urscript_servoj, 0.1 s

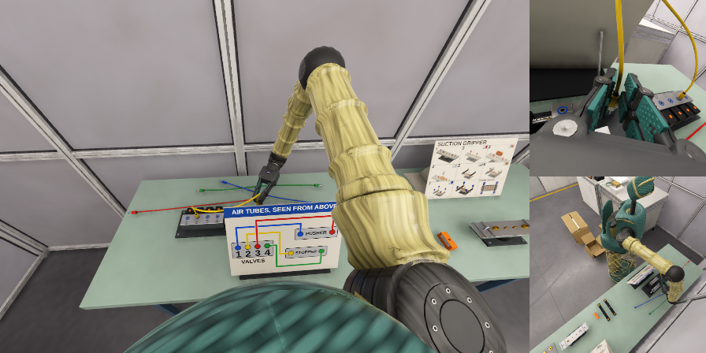R joints 109 26 0 89 27 -88 16, 595 -285 151, -55 79 -26, 82 57 0, 15. Torso joints 845. Base. Head -30 46. Camera 120 -42 835, 60 -35 -72, -50 -87 0
servoj([1.9009, 0.4458, -0.0009, 1.5457, 0.4695, -1.5294, 0.2833])
rq_move(220)
set_torso([0.845])
set_base([0.000, 0.000, 0.0000])
set_head([-0.5251, 0.8029])

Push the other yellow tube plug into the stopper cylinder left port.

servoj([1.8351, 0.4002, 0.0473, 1.5087, 0.4080, -1.6299, 0.2605])
rq_move(255)
set_base([0.000, 0.000, 0.0005])
